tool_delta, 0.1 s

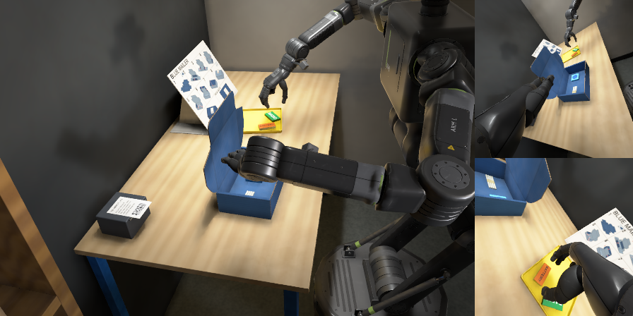R 90 725 1421, 1 100 0, -96 1 -30, 55, tips 15 12 124, 23 82 125, 6 82 125, -10 40 66, -21 40 59. L -9 578 711, -4 98 17, 25 18 -95, 30, tips 55 -104 74, 27 -143 97, 4 -154 102, -18 -145 97, -40 -123 86. Base. Camera 1649, -5 57 82, 100 9 0

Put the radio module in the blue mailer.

R445491502500500491500t500500500i500500500m500500500r500500500l500500500 L500500500500500500501t499500501i500499500m500501500r500501500l500500500 B500500500
